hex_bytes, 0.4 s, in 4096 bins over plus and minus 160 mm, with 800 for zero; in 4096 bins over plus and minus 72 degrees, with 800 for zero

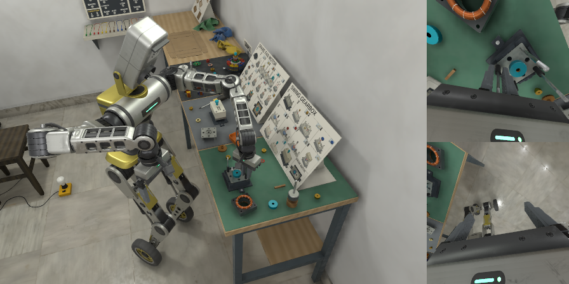R -217 762 644, 0 100 0, -50 0 -87, 110. L 92 994 887, 0 100 0, -76 0 65, 18. Base. Camera 1055, -3 67 74, 100 5 0

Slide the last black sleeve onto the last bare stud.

8008008008008008000007FE800620800800800CFB800800800
